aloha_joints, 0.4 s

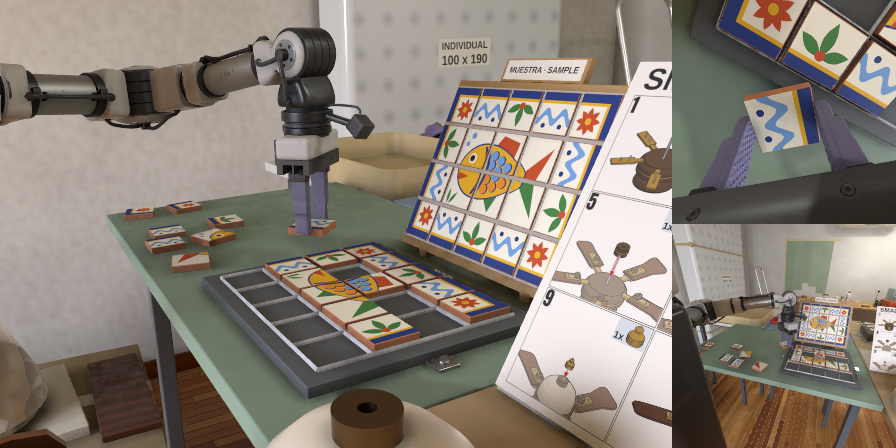R joints -24 84 82 106 -86 -100 -23, 671 -233 59, -1 0 -100, -85 -53 1, 51. Torso joints 620. Base. Camera 181 -928 285, 59 77 -26, 79 -62 -4
[-0.416, 1.462, 1.430, 1.842, -1.509, -1.737, -0.398, 0.46, 0.620, 0.000, 0.000, 0.000]

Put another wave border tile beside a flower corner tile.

[-0.172, 1.478, 1.426, 1.708, -1.496, -1.724, -0.772, 0.41, 0.618, 0.000, 0.000, 0.000]
